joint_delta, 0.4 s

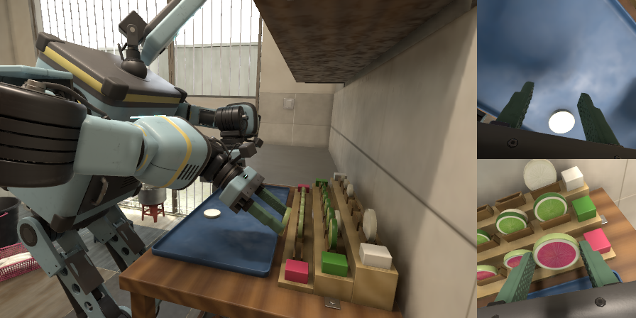R joints 119 42 -104 123 24 -79 -78, 582 -167 91, 84 -3 -55, -9 -99 -7, 58. L joints 111 22 -82 115 78 -95 -62, 430 37 69, 11 -4 -99, 44 -89 9, 57. Torso joints 372. Base. Camera 619 -645 310, -25 94 -21, 96 27 3

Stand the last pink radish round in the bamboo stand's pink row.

R457499437449276550530499 L424440535393635537531500 T501
